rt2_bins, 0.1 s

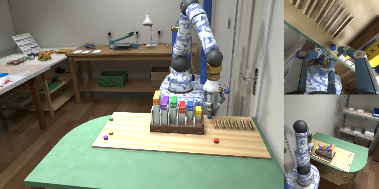R 361 165 68, 0 0 -100, 18 -98 0, 37, tips 0 -26 147, 23 13 147, -23 13 147. Base. Camera 1473 51 596, -91 -19 -38, -18 98 -5

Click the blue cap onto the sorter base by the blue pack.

0 128 128 127 128 128 126 189 128 128 128 128 128 128 128 128 128 128 128 128
